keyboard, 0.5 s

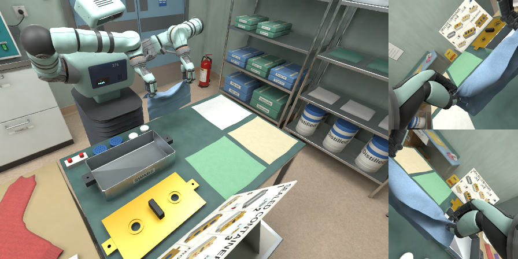R -153 450 743, 0 100 -1, 64 -1 -77, 0, tips 13 37 103, 17 50 104, 3 49 104. L -4 450 866, 1 100 -1, -64 1 77, 0, tips 13 -34 104, 18 -45 105, 3 -44 104. Base. Camera 1517, 4 65 76, 100 -6 0

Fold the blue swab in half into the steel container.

R> d21 f32 w57 L> d21 f32 w57
